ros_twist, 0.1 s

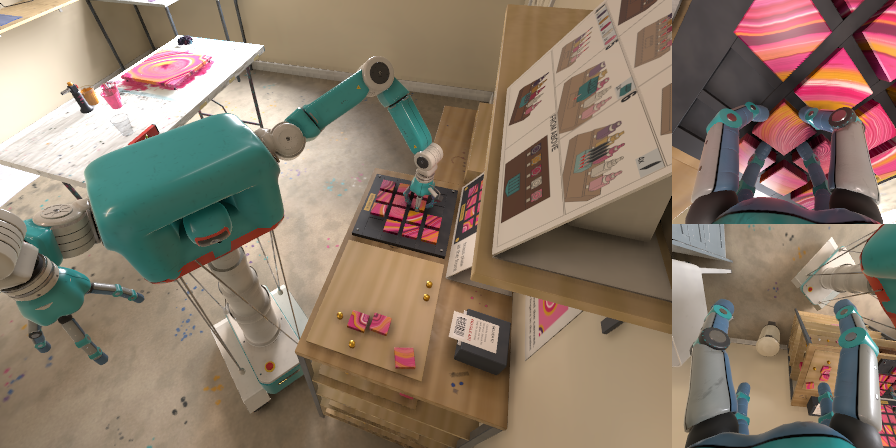R 342 -242 1268, 0 1 -100, 0 100 1, 126, tips 0 -73 123, 72 0 123, 0 72 123, -72 0 123. L 225 662 881, -1 1 -100, 58 -81 -1, 48, tips 0 31 123, 31 0 123, 0 -31 123, -31 0 123. Base. Camera 775 -26 1781, -55 33 -76, 56 83 -4

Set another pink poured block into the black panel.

right_twist: {linear: {x: 0.000, y: 0.000, z: 0.000}, angular: {x: 0.00, y: 0.00, z: 0.00}}
right_gripper: {position: 0.126}
right_thumb: {thumb_x: 0.000, thumb_y: 0.000, thumb_z: 0.000}
right_index: {index_x: 0.000, index_y: 0.000, index_z: 0.000}
right_middle: {middle_x: 0.000, middle_y: 0.000, middle_z: 0.000}
right_ring: {ring_x: 0.000, ring_y: 0.000, ring_z: 0.000}
left_twist: {linear: {x: 0.000, y: -0.002, z: 0.008}, angular: {x: 0.00, y: 0.00, z: 0.00}}
left_gripper: {position: 0.050}
left_thumb: {thumb_x: 0.000, thumb_y: 0.000, thumb_z: 0.000}
left_index: {index_x: 0.000, index_y: 0.000, index_z: 0.000}
left_middle: {middle_x: 0.000, middle_y: 0.000, middle_z: 0.000}
left_ring: {ring_x: 0.000, ring_y: 0.000, ring_z: 0.000}
cmd_vel: {linear: {x: 0.000, y: 0.000}, angular: {z: 0.00}}
